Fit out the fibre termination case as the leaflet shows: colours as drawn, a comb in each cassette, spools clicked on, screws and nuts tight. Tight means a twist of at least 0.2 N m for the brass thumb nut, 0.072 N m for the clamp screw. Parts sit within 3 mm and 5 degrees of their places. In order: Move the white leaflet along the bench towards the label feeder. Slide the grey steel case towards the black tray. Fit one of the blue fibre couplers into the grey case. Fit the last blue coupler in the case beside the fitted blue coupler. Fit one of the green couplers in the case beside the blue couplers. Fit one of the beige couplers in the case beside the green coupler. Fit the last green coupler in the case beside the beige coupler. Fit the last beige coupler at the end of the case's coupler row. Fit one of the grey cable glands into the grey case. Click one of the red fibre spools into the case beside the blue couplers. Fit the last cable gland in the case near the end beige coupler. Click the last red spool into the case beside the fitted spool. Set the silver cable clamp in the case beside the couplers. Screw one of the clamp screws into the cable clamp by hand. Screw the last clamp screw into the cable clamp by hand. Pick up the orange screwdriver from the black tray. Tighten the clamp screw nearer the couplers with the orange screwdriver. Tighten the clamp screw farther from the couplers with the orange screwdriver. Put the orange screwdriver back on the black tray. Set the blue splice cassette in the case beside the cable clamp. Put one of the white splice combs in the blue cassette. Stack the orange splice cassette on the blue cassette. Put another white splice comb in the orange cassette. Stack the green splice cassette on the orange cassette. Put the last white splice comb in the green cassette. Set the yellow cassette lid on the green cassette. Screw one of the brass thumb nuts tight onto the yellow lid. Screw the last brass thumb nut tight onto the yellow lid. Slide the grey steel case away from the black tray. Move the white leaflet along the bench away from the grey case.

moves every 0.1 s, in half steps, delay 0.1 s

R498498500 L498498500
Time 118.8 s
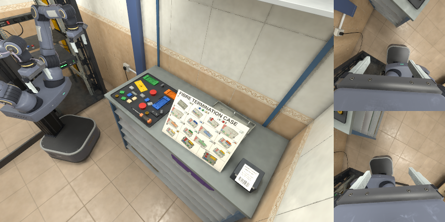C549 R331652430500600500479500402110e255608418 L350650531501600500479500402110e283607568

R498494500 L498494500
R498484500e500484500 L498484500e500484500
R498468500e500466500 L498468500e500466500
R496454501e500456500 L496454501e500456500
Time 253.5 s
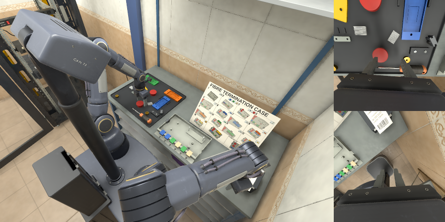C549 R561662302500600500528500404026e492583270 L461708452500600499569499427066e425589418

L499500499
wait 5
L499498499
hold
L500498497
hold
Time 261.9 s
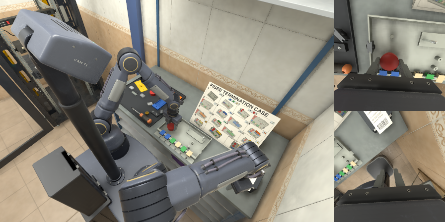C549 R561662302500600500528500404026e492583270 L512712404500600500574500433052e462593404

L497510500
L497508500
L497508500
L497510500
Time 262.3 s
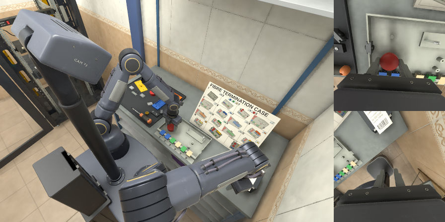C549 R561662302500600500528500404026e492583270 L512714404500600500574500433052e464594404

L497510500
L497508500
L497508500
L497512500
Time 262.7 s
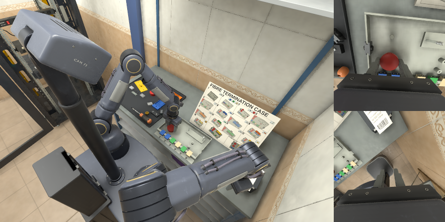C549 R561662302500600500528500404026e492583270 L512716404500600500574500433052e465595404

L497516500
L497522500
L497526500
L499500501
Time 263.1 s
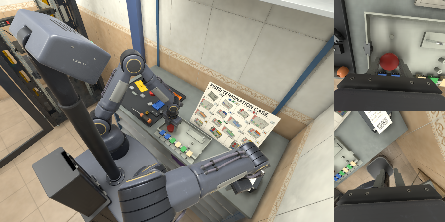C549 R561662302500600500528500404026e492583270 L512716404500600500574500433052e465595404

hold
hold
hold
hold
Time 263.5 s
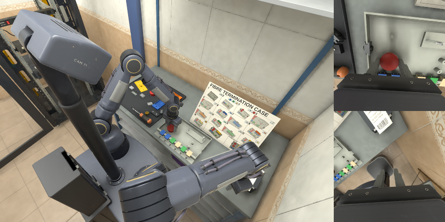C549 R561662302500600500528500404026e492584270 L512716404500600500574500433052e465595404

hold
L499500501500500500510
hold
hold
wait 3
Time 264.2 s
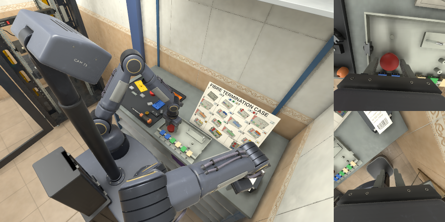C549 R561662302500600500528500404026e492583270 L512716404500600500574500433062e465595404

hold
L496498499
hold
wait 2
L497476500
